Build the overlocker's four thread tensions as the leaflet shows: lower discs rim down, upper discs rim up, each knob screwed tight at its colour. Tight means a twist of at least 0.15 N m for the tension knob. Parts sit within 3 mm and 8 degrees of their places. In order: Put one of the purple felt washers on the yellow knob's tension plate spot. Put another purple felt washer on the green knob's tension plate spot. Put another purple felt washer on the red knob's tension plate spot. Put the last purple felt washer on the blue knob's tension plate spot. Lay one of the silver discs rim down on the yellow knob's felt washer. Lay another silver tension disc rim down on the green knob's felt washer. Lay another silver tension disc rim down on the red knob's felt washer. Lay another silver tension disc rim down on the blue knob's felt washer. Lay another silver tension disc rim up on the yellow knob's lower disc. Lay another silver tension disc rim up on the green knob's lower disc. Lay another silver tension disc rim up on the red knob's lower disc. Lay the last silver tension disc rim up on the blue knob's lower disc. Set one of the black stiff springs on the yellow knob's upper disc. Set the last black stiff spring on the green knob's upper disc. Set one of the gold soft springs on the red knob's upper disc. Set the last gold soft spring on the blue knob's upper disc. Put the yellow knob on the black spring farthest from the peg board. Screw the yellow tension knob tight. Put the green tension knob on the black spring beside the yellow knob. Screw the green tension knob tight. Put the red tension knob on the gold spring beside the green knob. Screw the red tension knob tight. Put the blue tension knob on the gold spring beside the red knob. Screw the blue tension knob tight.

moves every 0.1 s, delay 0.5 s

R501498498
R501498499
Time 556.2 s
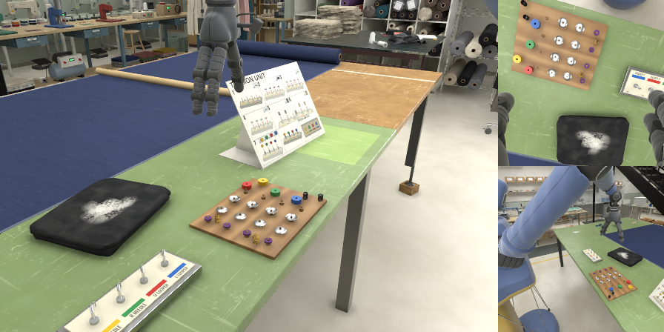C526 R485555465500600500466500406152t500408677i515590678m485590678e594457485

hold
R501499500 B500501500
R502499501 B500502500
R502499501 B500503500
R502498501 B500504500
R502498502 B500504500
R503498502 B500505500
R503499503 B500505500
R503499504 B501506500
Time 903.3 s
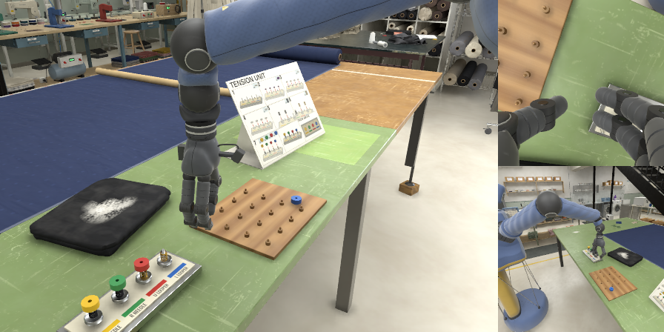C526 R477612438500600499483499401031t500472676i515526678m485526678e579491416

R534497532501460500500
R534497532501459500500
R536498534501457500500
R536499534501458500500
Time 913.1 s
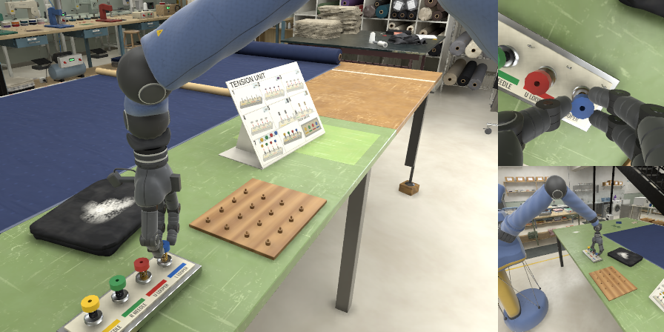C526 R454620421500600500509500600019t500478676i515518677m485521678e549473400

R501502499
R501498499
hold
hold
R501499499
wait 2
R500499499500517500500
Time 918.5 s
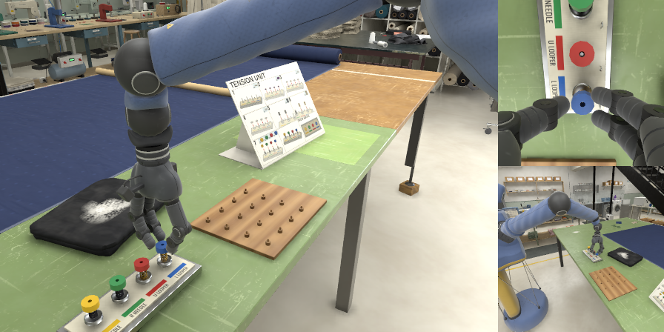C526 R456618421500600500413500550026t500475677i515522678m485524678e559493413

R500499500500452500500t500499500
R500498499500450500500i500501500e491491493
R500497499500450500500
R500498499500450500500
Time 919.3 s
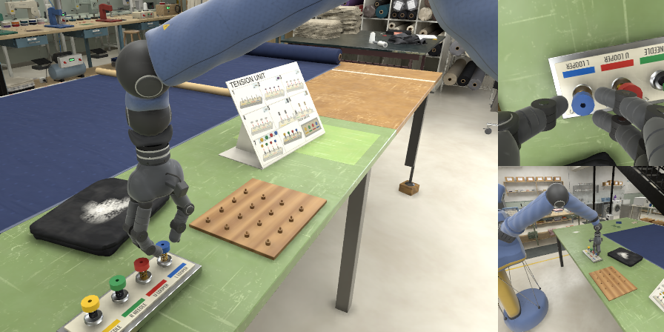C526 R456618421500600500437500422030t500473677i515525678m485525678e555483408

R500498498500448501500
R500498498500448501500
R500498498500448500500
R499498498500447500500
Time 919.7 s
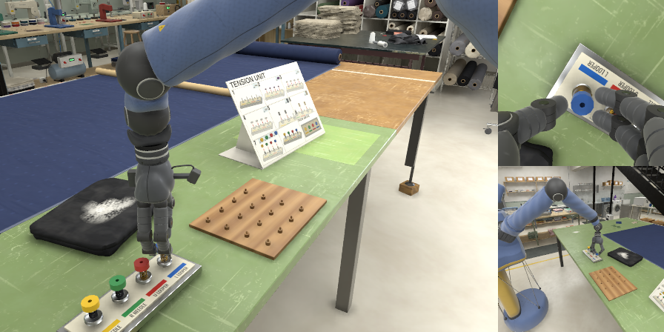C526 R455618421500600500508500400030t500473677i515525678m485525678e551476402

R499498498500446500500
R500498498500447500500
R501498498500451501500e492498494
R501498499499452501500e499504503
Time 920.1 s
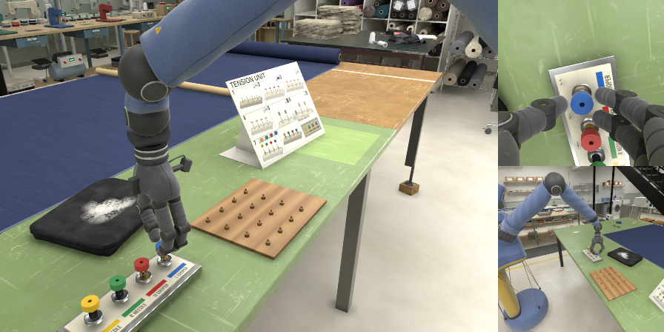C526 R455618421500600500576500434030t500473677i515525678m485525678e546469396

R502498500499453500500e500506505
R501498499500452500500e498505503
R501498497500452500500e498504502
R501497497500452500500e498503502
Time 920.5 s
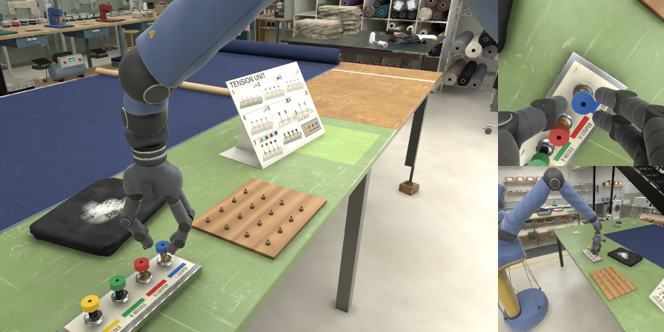C526 R454619421501600501600499507030t500473677i515525678m485525678e539463387

R501498498500451500500t500502500i500499500m500499500e498504502
R502499499500451500500t500505498i500497499m500496499e497505502
R502501499500461500500t500506500i500495500m500494500e498506504
R501501499500480500500t500505500e500508508
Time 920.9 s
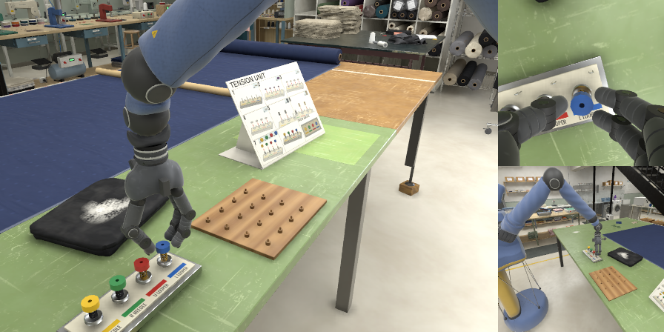C526 R455619421500600500571500570030t500473677i515525678m485525678e540463388

R501501499500495500500i500496500m500496500e502511510
R501501499t500501500i500501500m500499500e503512511
R501502499500510500500t500504498i500499499m500497498e504514513
R500501499500531500500t500507497i500496499m500495498
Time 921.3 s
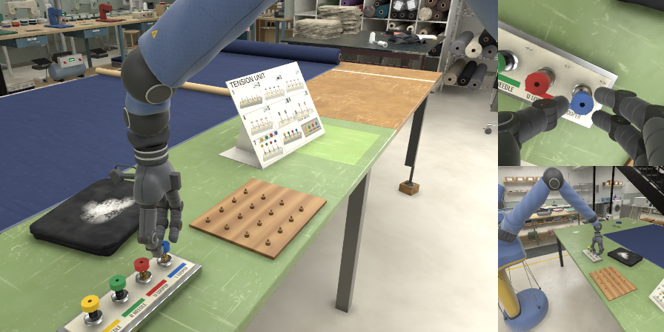C526 R455619421500600500508500600026t500476676i515524678m485523678e540462387

R499501499500548500500t500508497m500494498
R499500500501554500500i500495499
R499499500501554500500t500507498m500494499
R499499499500553500500m500495499e508523518
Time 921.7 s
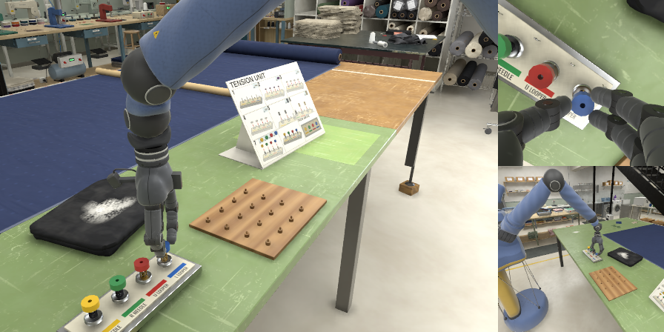C526 R455619421500600500500500600021t500477677i515521678m485520678e542465390

R500499500500553500500t500508498
R500500500500553500500t500507498m500494498
R500500499501553500500
R501499499501553500500e505522515
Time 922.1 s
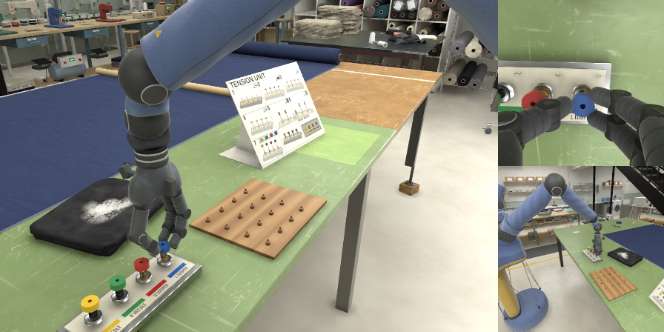C526 R455620421500600500562500579017t500479676i515519677m485519677e546470397

R501499499500552500500
R502500499500551500500
R502499499500548500500
R502499499500545499500e500511505
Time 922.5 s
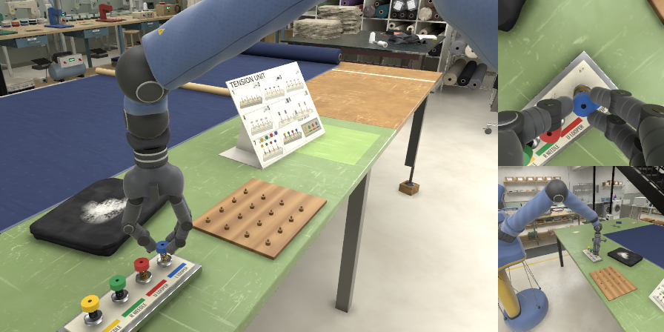C526 R454620421500600500599500513017t500480676i515519677m485519678e551478403

R502500499500545499500
R502499498500547500500
R503499498500549500500
R503499498500550500500
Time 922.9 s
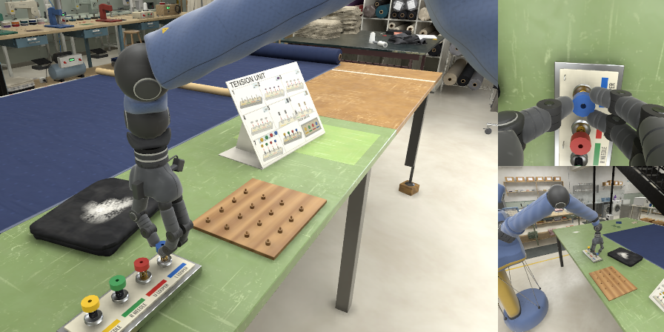C526 R454620421499600500581501442017t500480676i515519677m485518678e555485409

R502499498500550500500
R502499497500550500500e502517508
R502499497500551500500
R502499498500551500500
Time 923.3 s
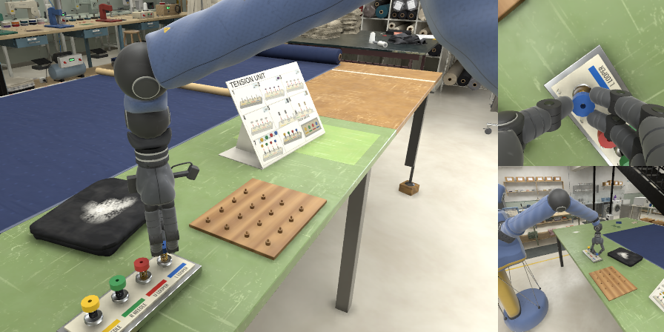C526 R455620422500600500526500403017t500479676i515519677m485518678e557489411

R502499497500551500500
R502499497500550500500e500515506
R501499497500551500500
R501500498499551500500
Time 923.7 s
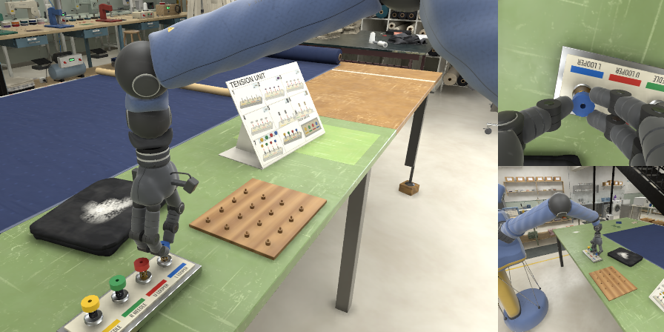C526 R455620422500600500454500411017t500479676i515519677m485518678e559494414

R500499498500550500500i500495498e499515505
R500499498500549500500
R500500498500549500500
R500499498500548500500
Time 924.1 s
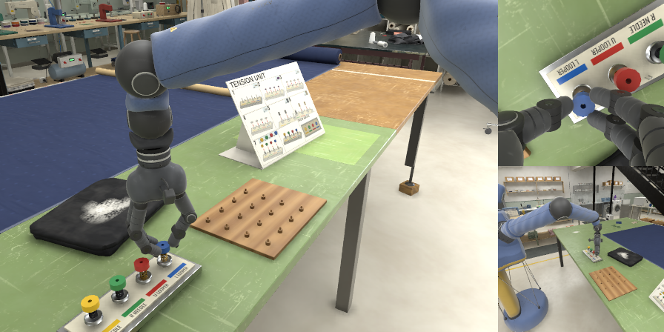C526 R456620421500600501406500466017t500480676i515519677m485519678e560499416

R499499498500549500500e498513504
R499499498500543500500
R500499499500525500500
R500499499501509500500
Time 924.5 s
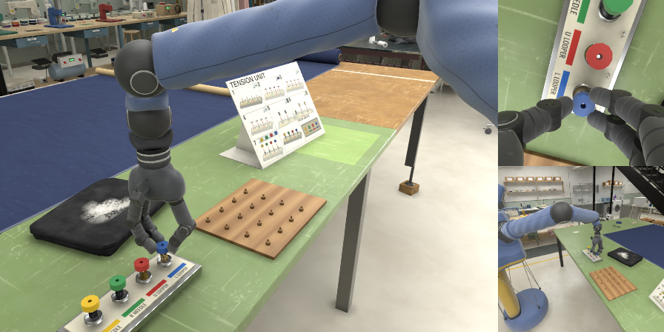C526 R456620421500600500407500538017t500480676i515519677m485518678e561504418

hold
hold
Rt500505498i500497499m500497499
R500498499t500501500i500499500m500499500e498496498
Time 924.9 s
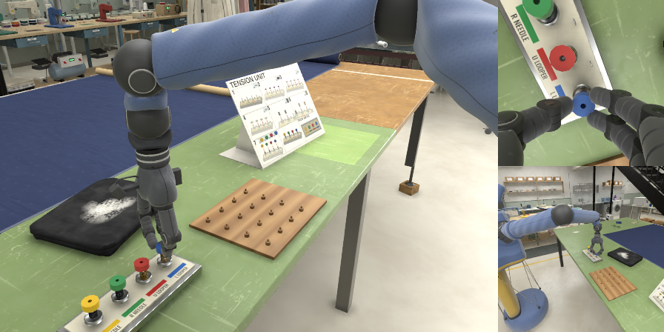C526 R456620421500600500449500586017t500480676i515519677m485518678e561508420

R500496499t500499500i500501500m500501500e497490496
R500495499500496500500t500498500i500503500m500503500e497490496
R501495499500479500500t500497500i500504500m500504500
R502496499500461500500t500497500i500504500m500504500
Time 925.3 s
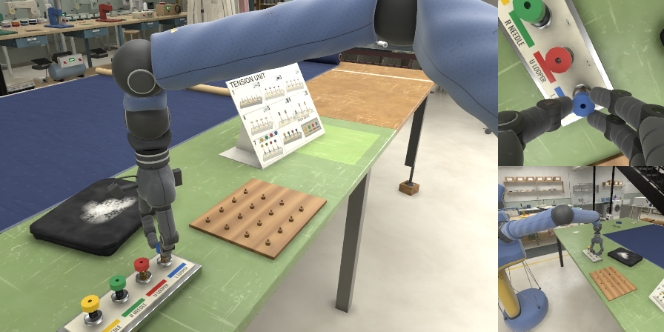C526 R455620421500600500452500588017t500480676i515519677m485518677e561508420

R502497499500454500500i500502500m500503500e500500500
R501497499500454500500t500498500i500502500m500503500
R502499500500455500500
R501498500500453500500t500499500i500502501e497494497
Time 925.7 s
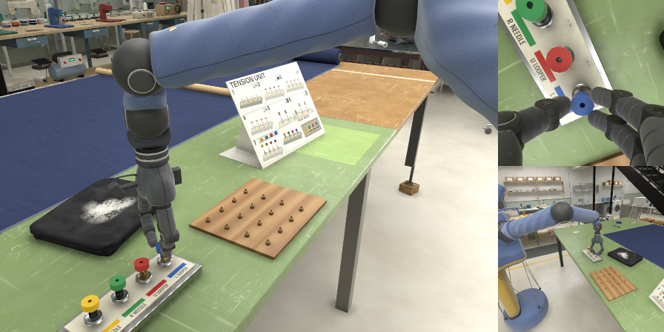C526 R455619421500600500447500585021t500477676i515521677m485520678e561504418

R501498499500451500500t500499500m500501500
R500498499500450500500
R500498499499450500500e494492496
R500498499500451500500
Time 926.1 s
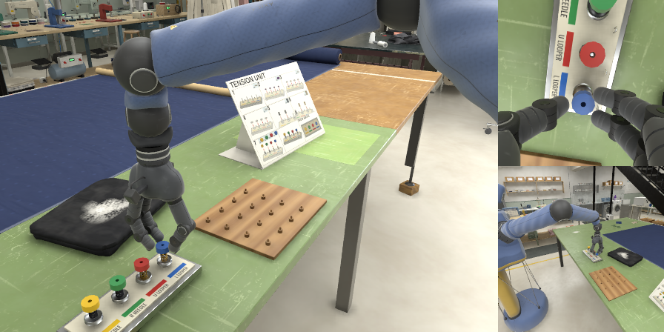C526 R456619421500600500406500534027t500474677i515524677m485524678e561502417

R500498499500451500500
R500498498500450500500e493493495
R500498499500450500500
R500498499500450500500
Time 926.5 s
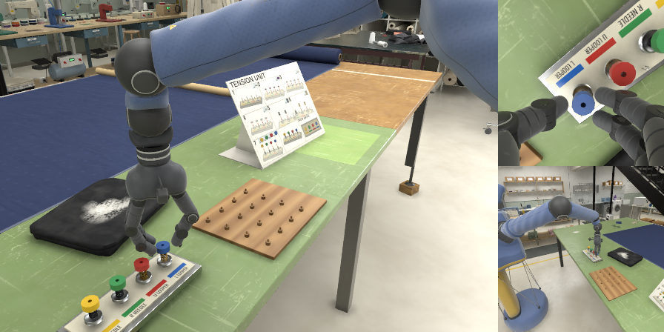C526 R456619421500600500407500462030t500473677i515525678m485525678e560497416

R499497498500450500500
R499498498500450500500
R499498499500450501500
R500498499500449501500e492491493
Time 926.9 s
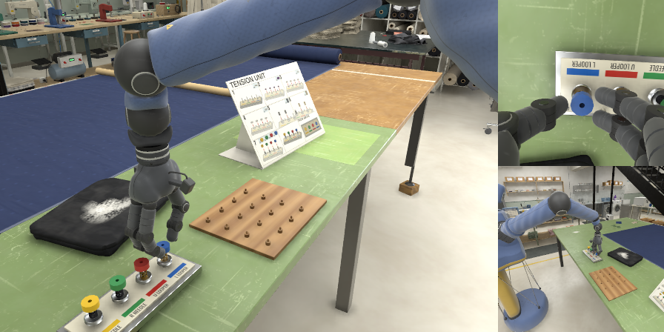C526 R455619421500600500457500410030t500473677i515525678m485525678e558493413

R500498498500449500500
R499498498500448500500
R499498498500448500500
R500498498500447501500
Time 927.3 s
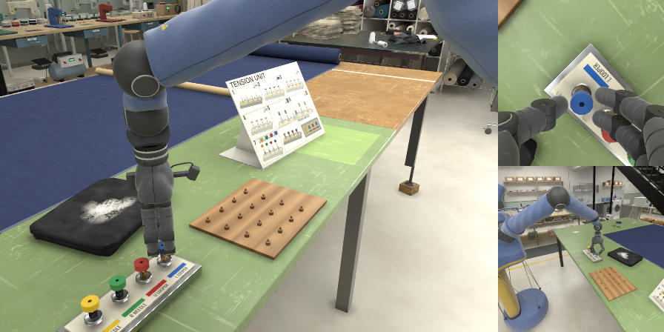C526 R455619421500600500530500405030t500473677i515525678m485525678e555486409

R501497498500448501500e490489490
R501498498500448500500
R501498498500448500500
R501498498500448500500
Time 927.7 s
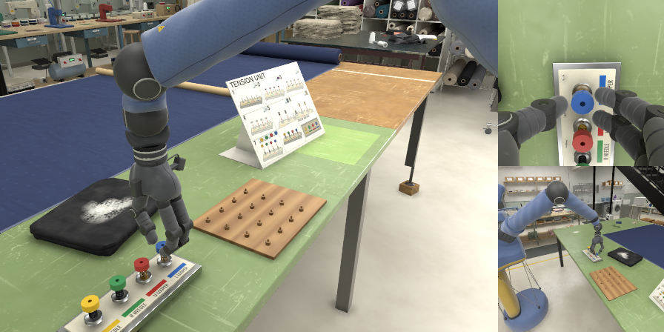C526 R454619421500600500588500452030t500473677i515525678m485525678e552480405

R501497498500447500500
R501497499500448501500e487490487
R502498499499448501500t500501500i500499500
R503499499499451500500t500505499i500496499m500497499e487494488
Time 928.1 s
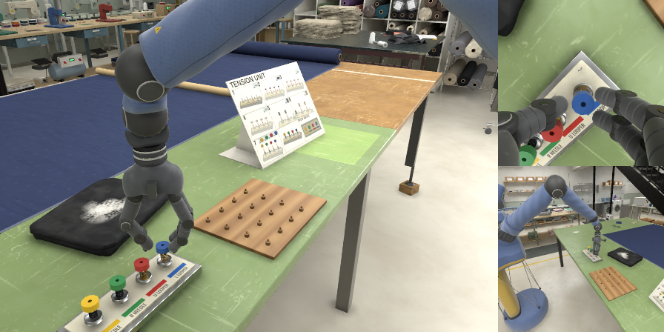C526 R454619421500600500596500527030t500473677i515525678m485525678e548473399

R502500499500456500500t500505500i500495500m500496500e490499494
R501501499500473500500t500505500i500495500e497506503
R501501499t500503501i500496501m500497501e502510509
R501501499t500501500i500499500m500501500e503512511
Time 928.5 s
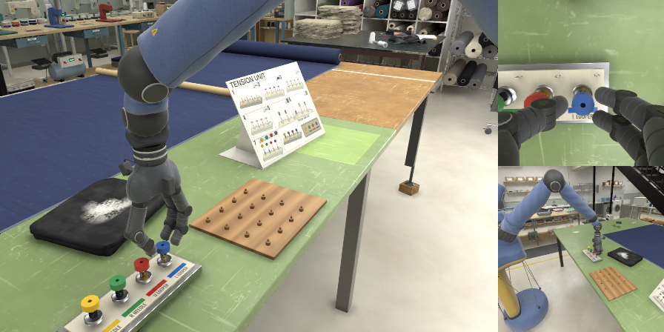C526 R454618421500600500550500587030t500473677i515525678m485525678e543465391

R501501499500506500500t500503499i500498499m500499500e504512512
R500501499501525500500t500507497i500496498m500497498
R499500499501544500500t500509497i500495498m500494498
R500500499500552500500
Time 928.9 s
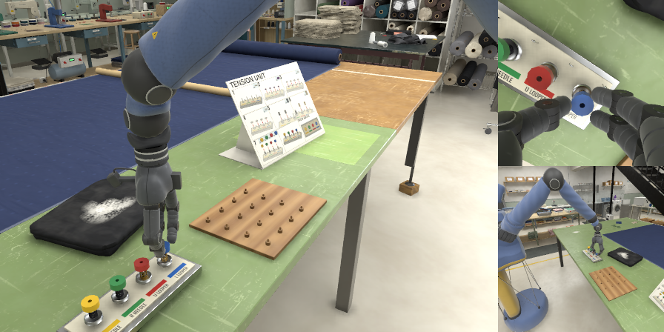C526 R455619421500600500501500600022t500477677i515521678m485522678e540463388

R500499499500553500500i500495499e510523520
R500499500500553500500m500495499
R500499500501553500500t500507498
R500499499501552500500
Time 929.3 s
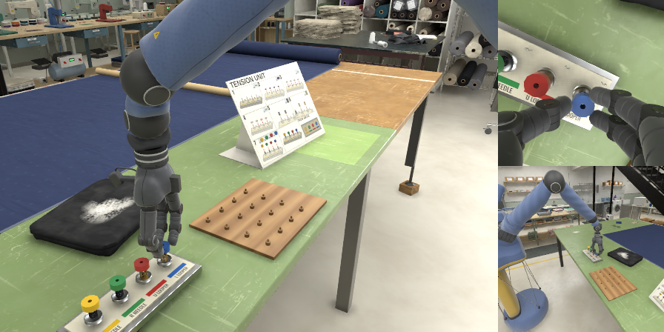C526 R455620420500600500525500597019t500479676i515519677m485521677e543467392

R500499499500552500500
R501500499500552500500e505523515
R501499499500551499500
R501499498500551500500
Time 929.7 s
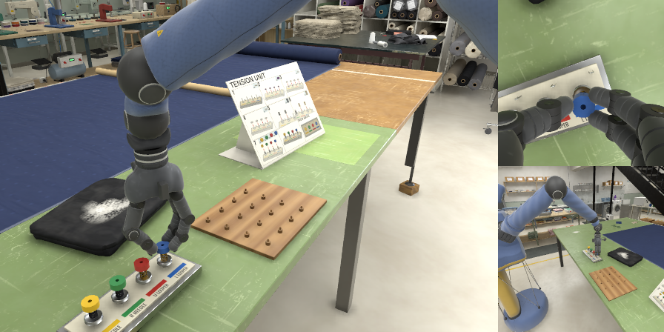C526 R454620421500600500586501551017t500480676i515518677m485520677e549474400

R501499498500548500500
R502499498500545500500
R502499498500544500500
R502499498500545500500
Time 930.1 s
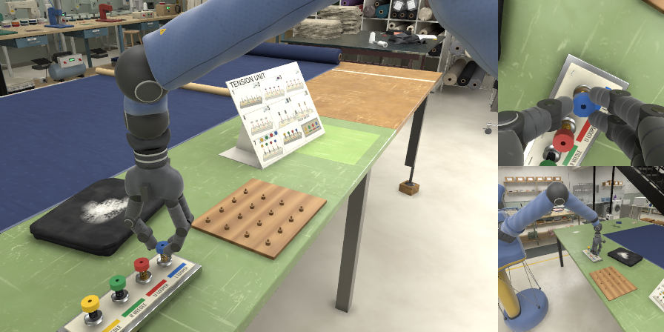C526 R454620421500600500597500477017t500480676i515518678m485520677e553481406

R502499498500548500500
R502499498500550500500
R502500498500550500500
R502499497500550499500
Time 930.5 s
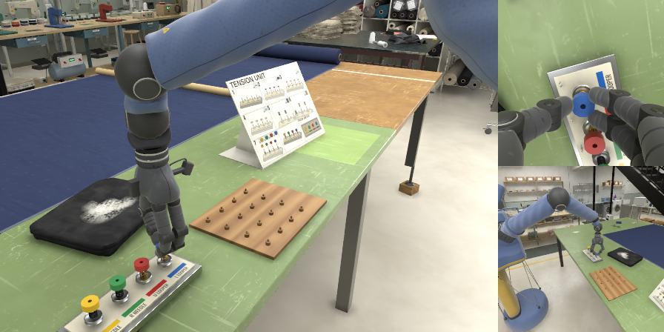C526 R455620422500600500559500419017t500479676i515518678m485519677e556487410

R501499497500549500500
R501500498500550500500
R502499498500550500500e501516507
R501499498500551500500
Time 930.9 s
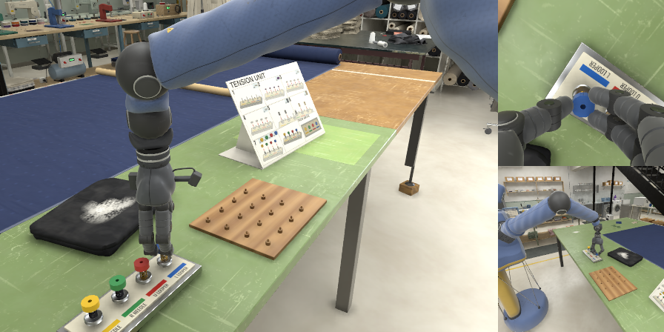C526 R455620422499600500491500400017t500480676i515518678m485519677e558492413

R501500498500550500500
R501499498500549500500e500514505
R500499498500550500500
R500500498500550500500
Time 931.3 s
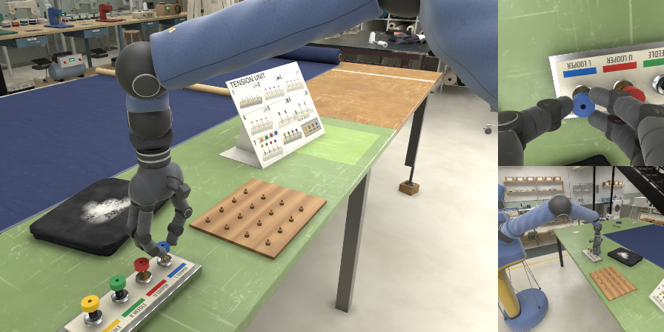C526 R456620422500600500426500432017t500480676i515518678m485520677e559496415

R500499498500548500500e499512504
R500499499500548500500
R499500499500548500500
R499499499501547500500e498511503
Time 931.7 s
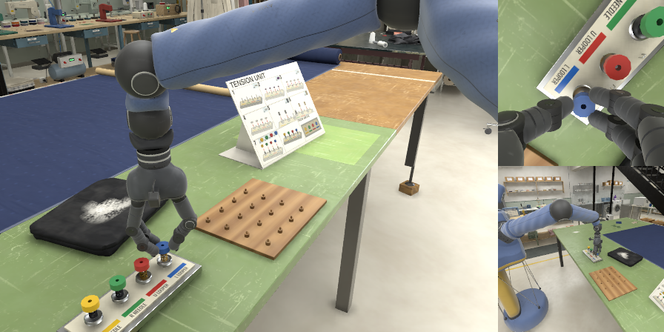C526 R456620421500600500400500500017t500480676i515519678m485520677e561502417

R500499499501531500500
R500500499500512500500
R500499499500502500500
hold
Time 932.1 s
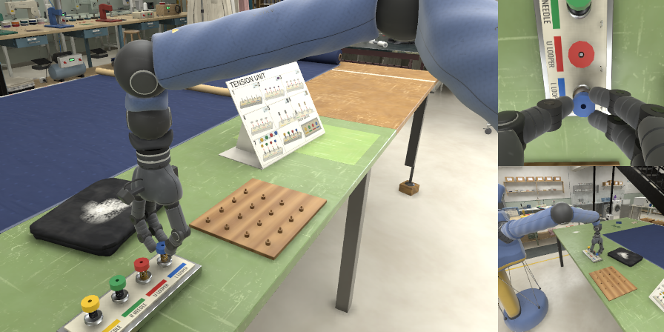C526 R456620421500600500425500566017t500480676i515518678m485519677e561506419

Rt500506498i500497499m500497499
Rt500502499i500499499m500499499
R500498500t500499500i500501500m500501500e497495498
R500496500t500498500i500502500m500502500e496490496
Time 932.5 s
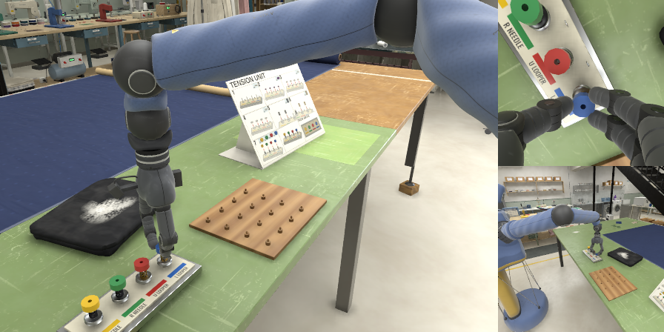C526 R455620421500600500454500589017t500480676i515518678m485519677e561508420

R501495499500497500500t500497500i500504500m500504500e497490496
R501495499500481500500t500497500i500505500m500505500
R501495499500463500500t500497500m500503500
R502496499500454500500e499498499
R501497499500454500500i500502501m500501501e500502501
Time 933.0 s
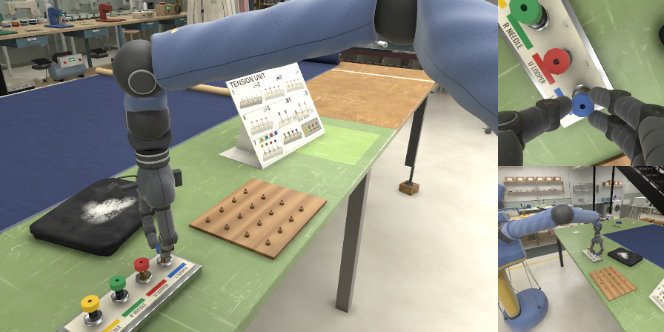C526 R455620421500600500455500589019t500478677i515519677m485520677e561507419

R502499500500455500500t500499500
R501498499500453500500m500501501
R501498498500452500500
R500498499500451500500e496493496
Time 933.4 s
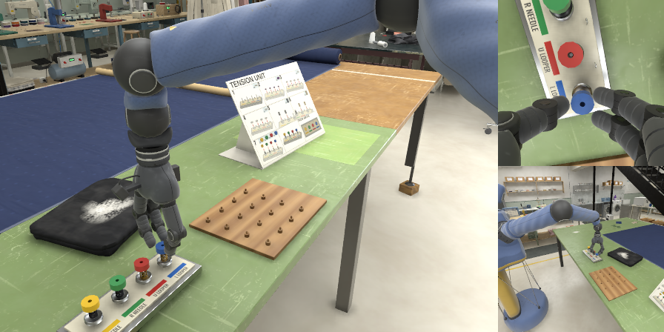C526 R456619421500600500426500567027t500474677i515524677m485524677e561502418

R500498499500449500500
R501499500500450500500
R500498499500450500500
R500498499500450500500e494492495
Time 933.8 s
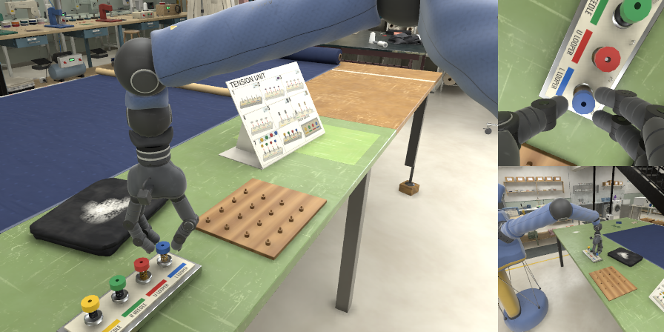C526 R456619421500600500400500504030t500473677i515525678m485525678e561500417

R499497499500450501500
R499498499500450500500
R499498498500450500500
R499498498500451500500e492491494
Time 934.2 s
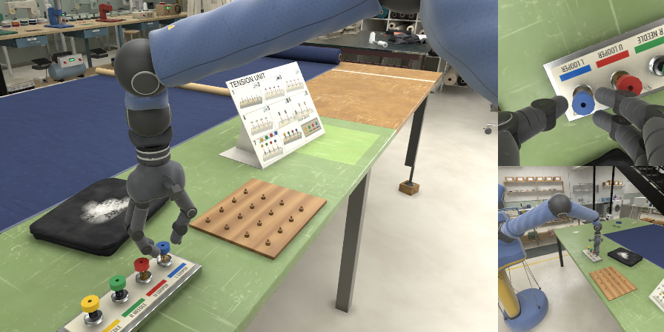C526 R456619422500600500423500436030t500473677i515525678m485525678e559495414

R500498499500450500500
R500499499500449500500
R499498498500448500500
R499497498500448501500
